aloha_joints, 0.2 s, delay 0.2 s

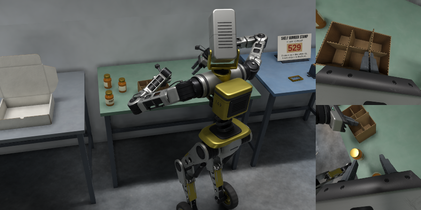R joints 109 57 -104 131 -92 50 20, 394 -91 181, 32 49 -81, 84 -55 0, 64. L joints 50 41 -59 122 -147 82 54, 483 121 87, 63 -15 -76, -23 -97 0, 2. Torso joints 385. Base. Camera -981 977 1174, 69 -40 -60, -50 -87 1
[0.870, 0.719, -1.037, 2.129, -2.572, 1.436, 0.936, 0.02, 1.909, 0.992, -1.822, 2.284, -1.613, 0.878, 0.353, 0.58, 0.385, 0.000, 0.000, 0.000]

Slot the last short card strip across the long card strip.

[0.833, 0.720, -1.057, 2.109, -2.615, 1.392, 0.940, 0.00, 1.909, 0.992, -1.822, 2.284, -1.612, 0.878, 0.353, 0.58, 0.385, 0.000, 0.000, 0.000]
